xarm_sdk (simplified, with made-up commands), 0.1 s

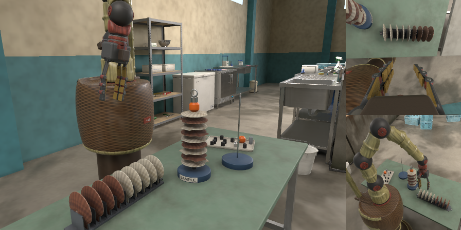R 267 -319 354, -14 -12 -98, -7 -99 13, 64. Base. Camera 880 -989 490, -46 85 -24, 88 47 -2
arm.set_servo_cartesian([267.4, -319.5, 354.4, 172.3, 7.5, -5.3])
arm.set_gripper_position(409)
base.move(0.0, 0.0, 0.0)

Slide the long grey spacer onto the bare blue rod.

arm.set_servo_cartesian([294.3, -266.2, 360.9, 169.9, 8.4, -6.6])
arm.set_gripper_position(191)
